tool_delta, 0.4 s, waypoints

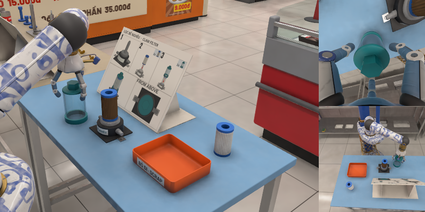R -298 585 1175, 0 100 0, -25 0 -97, 90, tips 0 -53 146, 46 27 146, -46 26 146. Base. Camera 1498, 1 48 88, 100 -2 0

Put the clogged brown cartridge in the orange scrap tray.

R503501433512500501506t500497500i503501500m497502500 B500500500
